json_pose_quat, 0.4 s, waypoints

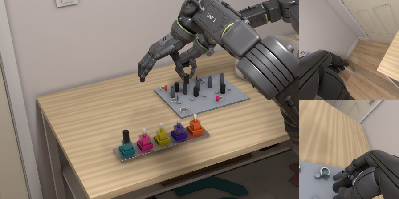R 550 -341 110, 1 0 -100, 97 23 1, 14, tips 13 24 104, 20 51 105, 6 51 106, -8 34 51, -17 33 46. L 432 216 412, 0 0 -100, -93 -38 0, 81, tips 13 10 103, 18 -89 104, 3 -90 105, -11 -90 102, -24 -88 86. Base. Camera 35 1256 993, 33 -80 -51, -93 -36 -4
{"right": {"position": [0.550, -0.341, 0.110], "rotation": [0.003, 0.621, 0.784, 0.003], "gripper": 0.014, "thumb": [0.013, 0.024, 0.104], "index": [0.020, 0.051, 0.105], "middle": [0.006, 0.051, 0.106], "ring": [-0.008, 0.034, 0.051], "little": [-0.017, 0.033, 0.046]}, "left": {"position": [0.432, 0.216, 0.412], "rotation": [0.001, -0.831, 0.557, 0.001], "gripper": 0.081, "thumb": [0.013, 0.010, 0.103], "index": [0.018, -0.089, 0.104], "middle": [0.003, -0.090, 0.105], "ring": [-0.011, -0.090, 0.102], "little": [-0.024, -0.088, 0.086]}, "base": [0.000, 0.000, 0.000]}

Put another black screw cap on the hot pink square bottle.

{"right": {"position": [0.557, -0.272, 0.132], "rotation": [-0.001, 0.482, 0.876, 0.000], "gripper": 0.000, "thumb": [0.014, 0.036, 0.101], "index": [0.019, 0.045, 0.103], "middle": [0.005, 0.045, 0.103], "ring": [-0.009, 0.034, 0.048], "little": [-0.017, 0.034, 0.043]}, "left": {"position": [0.433, 0.216, 0.412]}}
